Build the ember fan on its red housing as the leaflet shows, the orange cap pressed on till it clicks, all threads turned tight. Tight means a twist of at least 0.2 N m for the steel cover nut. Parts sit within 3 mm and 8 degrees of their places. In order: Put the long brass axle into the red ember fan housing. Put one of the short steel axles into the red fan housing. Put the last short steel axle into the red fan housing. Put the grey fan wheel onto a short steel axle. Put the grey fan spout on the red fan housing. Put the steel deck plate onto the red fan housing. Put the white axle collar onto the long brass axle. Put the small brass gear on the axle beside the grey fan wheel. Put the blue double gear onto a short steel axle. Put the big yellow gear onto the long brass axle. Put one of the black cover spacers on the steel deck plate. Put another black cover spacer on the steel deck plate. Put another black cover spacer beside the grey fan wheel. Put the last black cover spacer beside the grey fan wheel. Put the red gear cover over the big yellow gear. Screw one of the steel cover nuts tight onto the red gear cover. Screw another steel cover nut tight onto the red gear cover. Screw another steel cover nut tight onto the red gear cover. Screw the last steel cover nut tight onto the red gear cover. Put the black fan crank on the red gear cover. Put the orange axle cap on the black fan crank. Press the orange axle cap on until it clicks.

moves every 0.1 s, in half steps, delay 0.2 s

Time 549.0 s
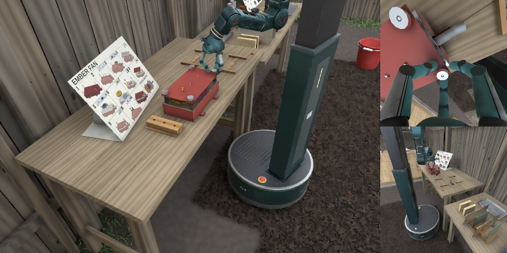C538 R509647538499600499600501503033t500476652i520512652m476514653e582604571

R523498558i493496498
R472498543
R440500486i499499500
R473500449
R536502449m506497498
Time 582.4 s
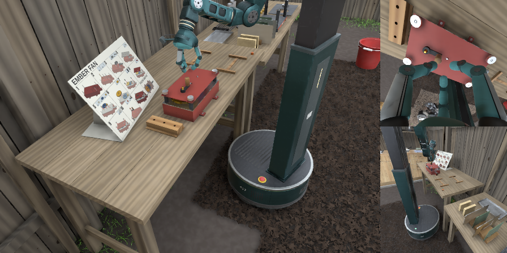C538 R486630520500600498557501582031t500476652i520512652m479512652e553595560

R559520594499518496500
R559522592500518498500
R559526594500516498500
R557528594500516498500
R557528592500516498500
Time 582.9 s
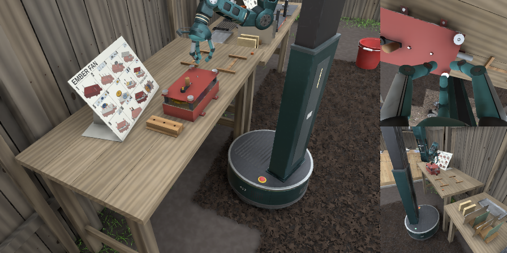C538 R502635545502600496570502572031t500476652i521512652m479512652e573603572

R557528592502518498500
R556528590502518498500
R556528590502518498500
R557528592502518498500
R559526592501518496500
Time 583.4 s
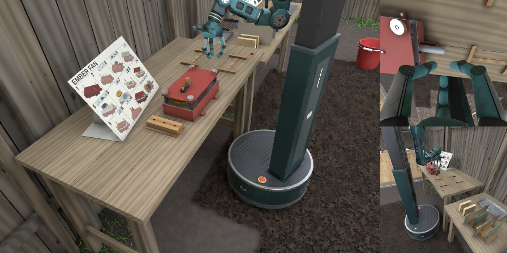C538 R517642569502600495580501560031t500476652i521512652m479512652e592605575

R561526591501518496500
R562526589501520496500
R564526587501520496500
R568524586502520498500
R571526585502520498500
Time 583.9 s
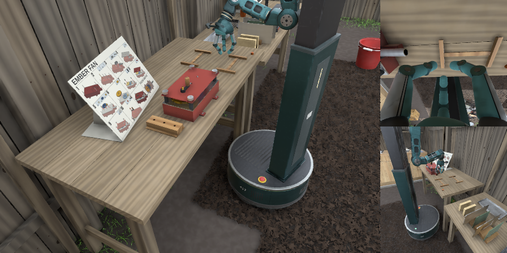C538 R533649593504600494590499544031t500476652i521512652m479512652e600604567

R573528582503522497500
R574528578504522499500
R578528575506522499500
R580528575506522499500
R581528573506522501500
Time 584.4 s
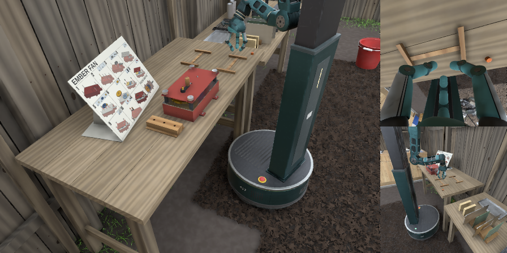C538 R553656614502600494597499525031t500476652i521512652m479512652e595603561

R582528568506522501500
R574524560506520499500
R562520550506518499500
R543514538504512499500
R527508523502508500500
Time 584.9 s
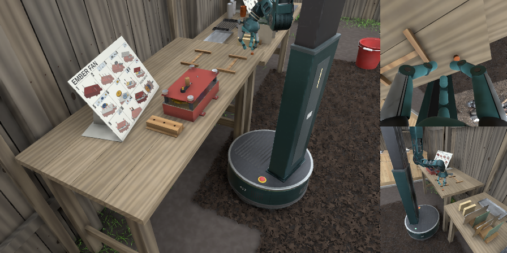C538 R572663630500600499600500506031t500476652i521512652m479512652e588604566

R513504512
R505502503
hold
hold
R498508502502500500500
R497518503
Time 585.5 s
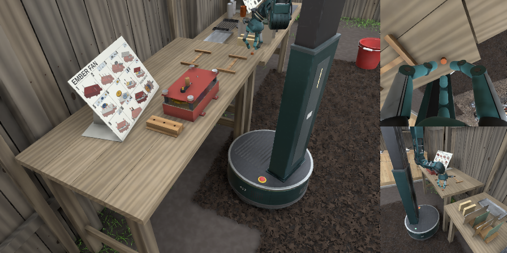C538 R576664633500600499600500503031t500476652i521512652m479512652e588605569

R497532503
R498540502
R498536500
R498526500
hold
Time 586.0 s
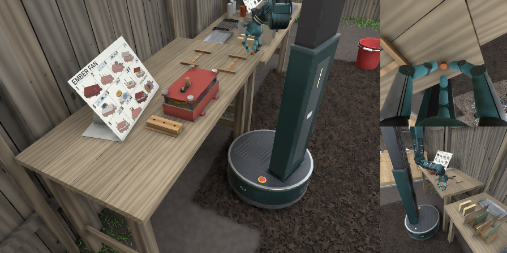C538 R576671634500600500600500503031t500476652i521512652m479512652e588605569

R500504500
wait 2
R500500500t500502500i498499500m502499500
Rt500504500i496498500m504498500
Rt500504500
Rt500504500i496498500m504498500
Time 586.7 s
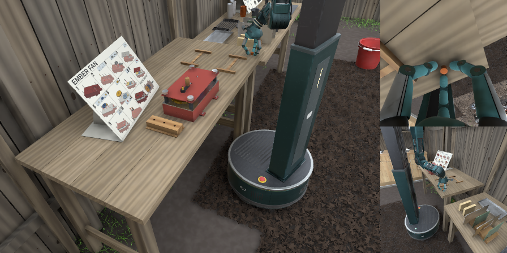C538 R576673634500600500600500503028t500478652i519511652m481511652e588605570

Rt500504500i496498500m504498500
Rt500504500i496498500m504498500
Rt500504500i496497500m504498500
Rt500504500i496497500m504498500
Rt500504500i496497500m504498500
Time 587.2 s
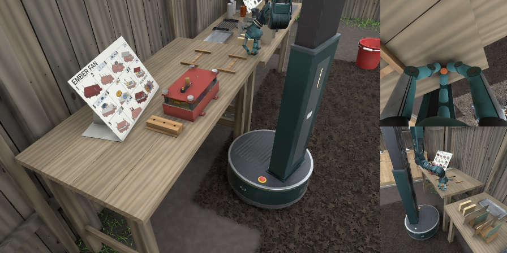C538 R576673634500600500600500503015t500484652i514508653m486508652e588605570

Rt500502499i497498498m503498498
Rt500506496i491495494m509495494
Rt500511494i485491490m515491490
Rt500512493i484491490m516491490
Rt500512494m515491491
hold
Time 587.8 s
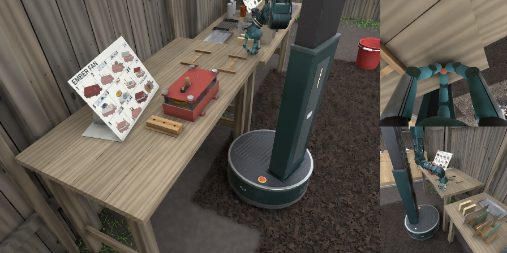C538 R576673634500600500600500503011t500486652i512507652m488507652e588605570

Rt500511495
hold
R500498500
R500490500
R500476498
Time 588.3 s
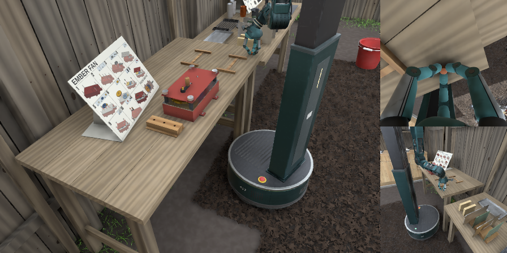C538 R576673634500600500600500503011t500486652i512507652m488507651e588605570

R493458495500496500500
R481444488498494498500
R456446467495486497500
R433454447495480497500
R422464433495476497500
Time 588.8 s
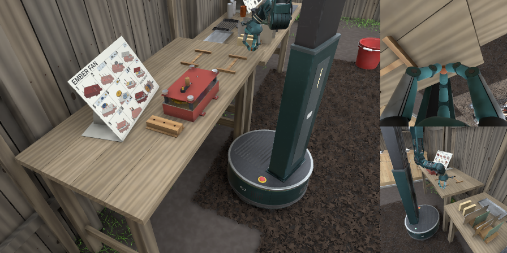C538 R573663632501600500600499506011t500486652i512507652m488507651e589604567

R421470427493474497500
R422474425493474497500
R422474425495476497500
R424474422496478499500
R424474422496480501500
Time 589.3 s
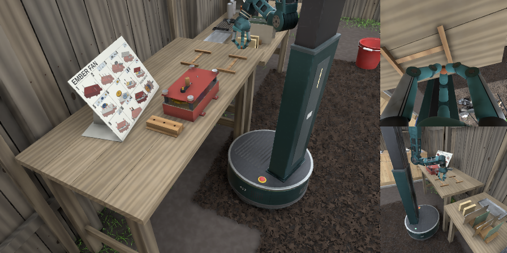C538 R553655614506600496596496529011t500487652i512507652m488507651e596604562

R427474420497482503500
R427472418497482505500
R429474415497482505500
R432474414499482504500
R434476412499480504500
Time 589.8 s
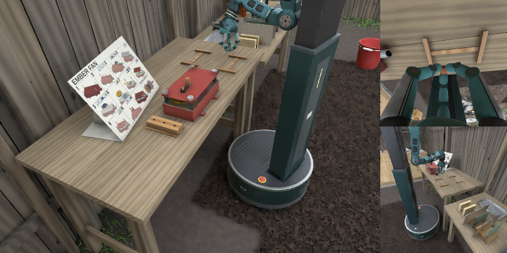C538 R533647592506600495589497546011t500487652i512507652m488507651e599604569

R435476410499480504500
R437478409499482504500
R439478409499484504500
R441476406499484504500
R441474406499482504500
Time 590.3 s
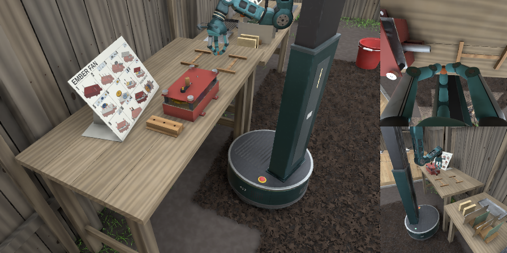C538 R517641569504600497580499560011t500487652i512507652m488507651e589605575

R441472408498484502500
R443472408500484502500
R445472407500484502500
R445472407498486500500
R443474408498486500500
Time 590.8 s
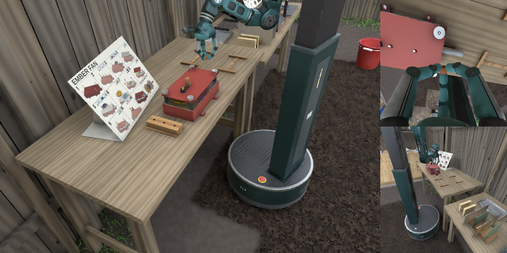C538 R501634544503600498570500572011t500487652i512507652m488507651e569602570

R443478408500484502500
R443484406500482502500
R444492404500482502500
R449504405501480504500
R454520412501482504500
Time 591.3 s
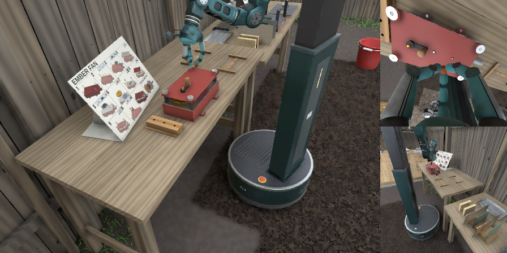C538 R486629519503600499558499581011t500487652i512507652m488507651e550593557

R467538433499486504500
R479550460499490504500
R492546483
R498532498
R501518504
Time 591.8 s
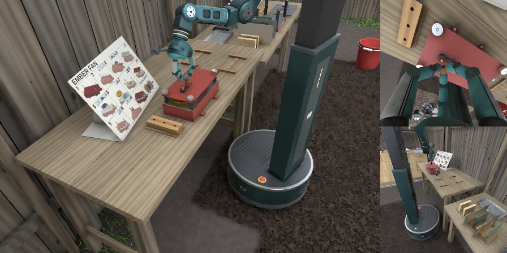C538 R477637501501600501547499588011t500487652i512507652m488507651e542586549

hold
hold
hold
R500500500
R500502500
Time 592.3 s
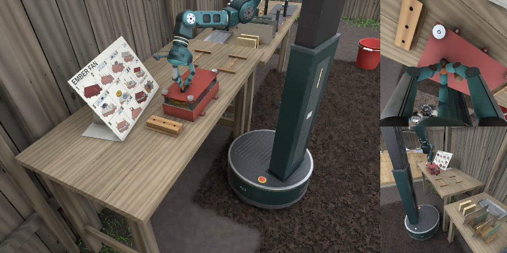C538 R477640501500600500547500588011t500487652i512507652m488507651e543587549

R500506500500500502500t500512494i485491491m514492492
R500510500
R500512500
R500510500
R500510500
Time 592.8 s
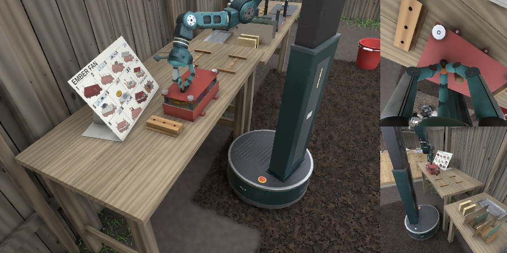C538 R477642501499600500547500588011t500487652i512507652m488507652e543587549

R500510500
hold
hold
Rt500511494i486491492
Rt500505498i493496497m507496497
Rt500499500i500500501m500500501
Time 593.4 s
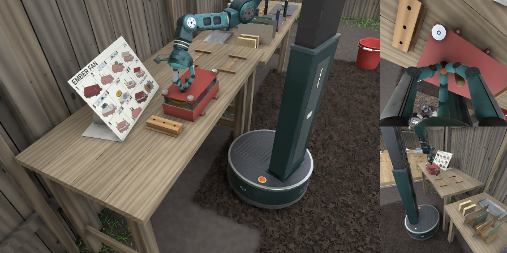C538 R477644501499600500547500588011t500487652i512507652m488507652e543587549

Ri501500500m499500500
Rt500498499i501501499m499501499
Rt500498500i502501499m498501499
hold
hold
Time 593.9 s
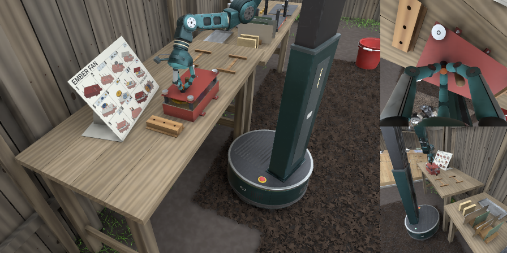C538 R477644501499600500547500588015t500484651i514508652m486508652e543587549

Rt500499500i501501500
R502494500t500499500
R502488500500500498500t500499501i501500501m499501501
R500488500t500503501i497498501m503498501
Rt500504501
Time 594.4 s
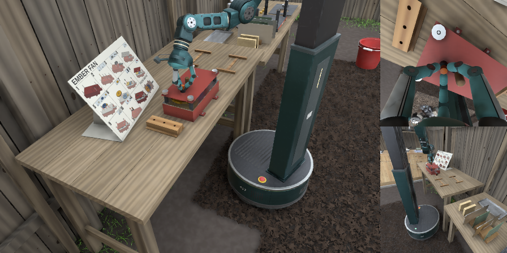C538 R477643501500600500547500588019t500482652i515509652m485509652e543587549

Rt500505500i495497500m504498500
Rt500506500i495497500m505497500
Rt500506497i492495496m508496496
Rt500515491i480489487m520489487
R502502500t500519488i476486482m524486482
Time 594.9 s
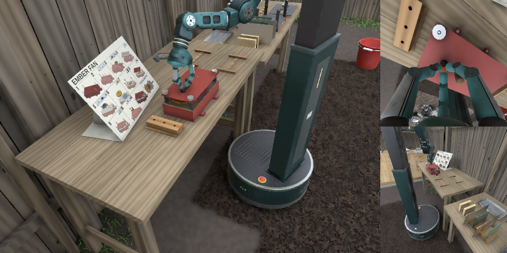C538 R477642501500600500547500588011t500487654i512507654m488507653e543587549

Rt500512493i483490488m516491489
Rt500508496i487492491m513493492
Rt500509495i486492490m514492490
Ri485491490m515491490
Rt500510494i484491489m516491489
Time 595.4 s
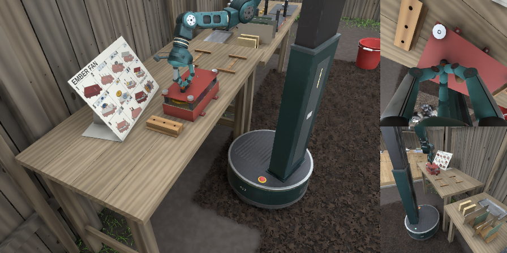C538 R477641501500600500547500588002t500492650i509505651m491505651e543587549

Rt500511494i483490488m517490488
Rt500512493i482489487m518490487
R500508500i481489486m519489486
R500514500t500513492i480488485
R500520500t500514491i479488484m521488484
R500526500
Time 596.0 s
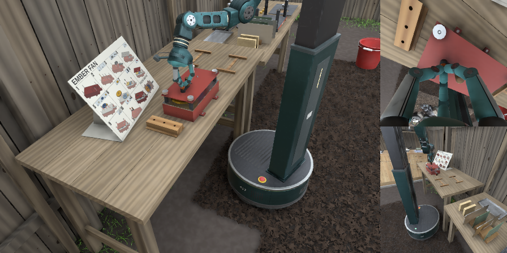C538 R477641501500600500547500588002t500492650i509505651m491505651e543586549

R500530500t500515491i477487483m522487483
R500536500t500516490i476486482m523487482
R502540500t500517489i476486480m524486481
R502542500i475485480m525485481
R502542500t500518489i474485479m526485480
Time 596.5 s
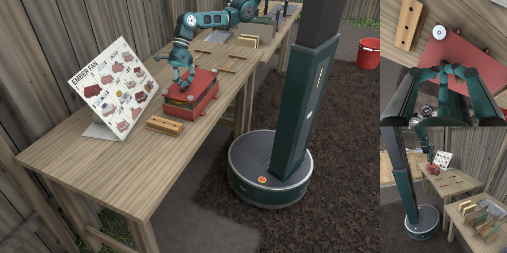C538 R477642501499600499547501588002t500492650i509505651m491505650e542586549

R502544500t500519488i473484478m527485479
Rt500519487i472484477m527484478
R502546500
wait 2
R502532500t500519488i473484478m527485479
R502518500t500511493i481489486m518489487
R504516499t500497500i497498497m503498498
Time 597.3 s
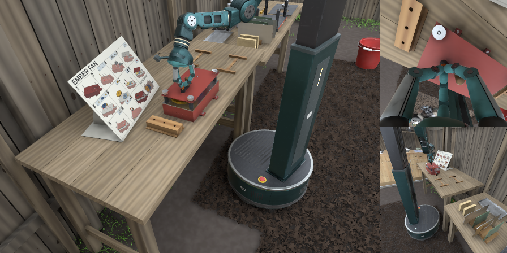C538 R477642501498600499547502588002t500492649i509505651m491505650e542586549

Rt500488503i508505502m492505502
Rt500486504i510506503m490506503
Rt500486504i511506503m489506504
Rt500494501i509505502
Rt500500499i502501500m499501500
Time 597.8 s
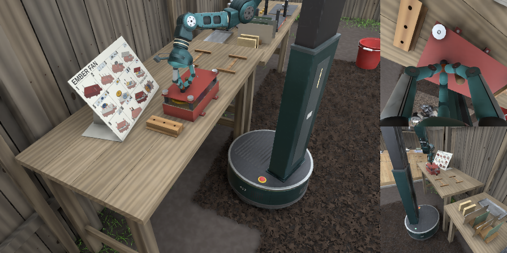C538 R478644501500600500547500588020t500481652i515509652m485509652e543587549

R498498500t500499500i502501500m498501500
R500488502t500493500i505503500m494504500
R502476500t500491500i507504500m492504500
R505460493
R511446485
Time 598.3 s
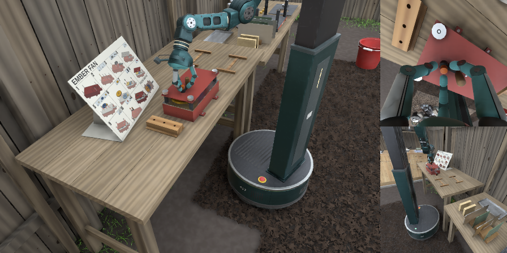C538 R477642501500600500547500588036t500473653i523513653m478513653e543587549

R525432472
R535426464
R537432463
R532446467
R523464475
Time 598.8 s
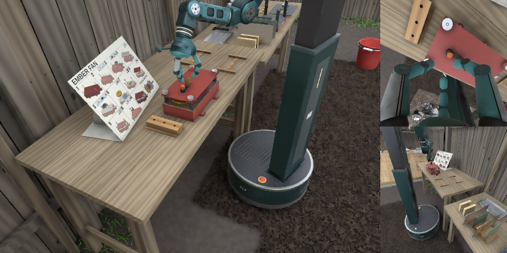C538 R483626495500600500547500588045t500469652i527516653m473515653e545586545

R513478485
R507490492
hold
hold
hold
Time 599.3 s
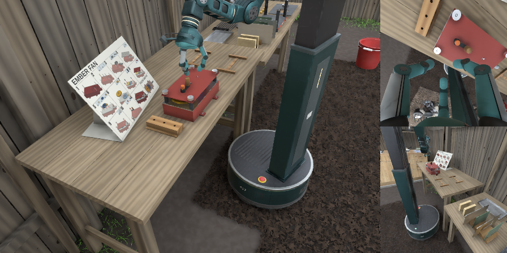C538 R488619490500600500547500588045t500469652i527516653m473515653e545585543

hold
hold
hold
hold
hold
